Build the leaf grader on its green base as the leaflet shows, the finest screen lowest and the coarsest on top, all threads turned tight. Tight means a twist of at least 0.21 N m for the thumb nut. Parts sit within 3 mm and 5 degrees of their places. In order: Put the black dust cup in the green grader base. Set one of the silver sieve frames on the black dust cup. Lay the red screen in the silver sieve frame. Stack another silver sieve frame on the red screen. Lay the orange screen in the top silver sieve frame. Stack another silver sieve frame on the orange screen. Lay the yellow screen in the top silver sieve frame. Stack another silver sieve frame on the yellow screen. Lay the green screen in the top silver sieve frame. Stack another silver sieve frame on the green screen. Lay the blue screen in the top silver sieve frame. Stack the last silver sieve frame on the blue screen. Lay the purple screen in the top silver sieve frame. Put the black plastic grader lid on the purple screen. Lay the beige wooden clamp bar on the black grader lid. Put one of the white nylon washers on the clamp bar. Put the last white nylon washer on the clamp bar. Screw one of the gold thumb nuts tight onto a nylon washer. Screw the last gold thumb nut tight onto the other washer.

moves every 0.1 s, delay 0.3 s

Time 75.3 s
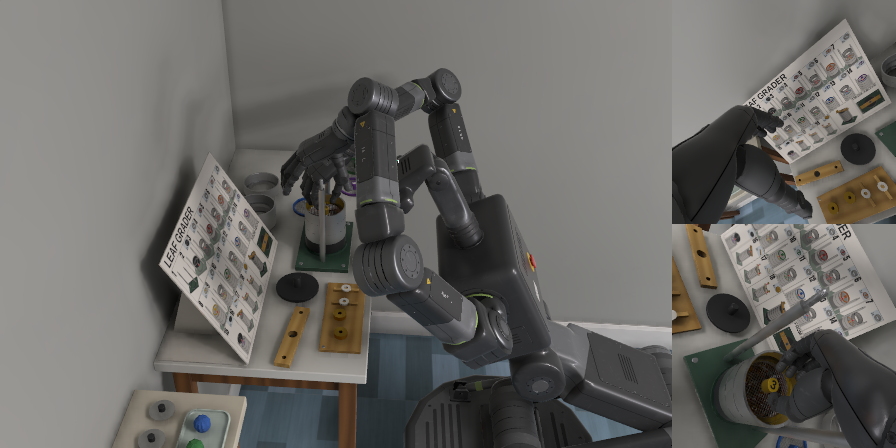C537 R493747615494599510413500451027t515525624i521568625m504568625r488569621l473570610e567708683 L491697553500600500600500492096t515512623i521394624m504394625r487393622l472396602e523696489

R452508527496504498500t500482500i500518500m500518500r500516500l500516499
R452515530495505498500t500482500i500518500m500518500r500518500l500515497
R454519530495505498500t500482500i500518500m500518500r500518500l500513495
R455523529496504498500t500482498i500517498m500518499r500515500l500514493
R455525526497503499500t500483495i500516495m500517496r500517497l500513493
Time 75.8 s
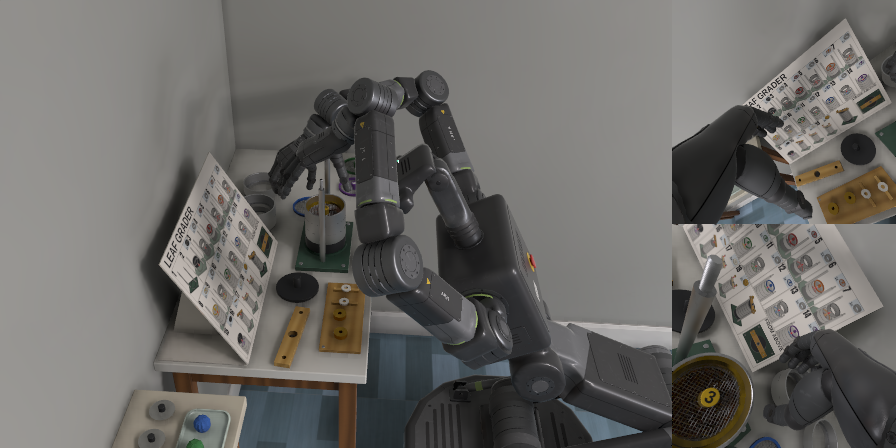C537 R473746625497600506411500454064t515508625i521587626m504587626r488586622l472589609e559709681 L491697553500600500600500492096t515512623i521394624m504394625r487393622l472396602e523696489

R461522519498502500500t500488495r500513496
R471516512t500493496i500508496r500509497
R484508505l499504497
Ri500506497
hold
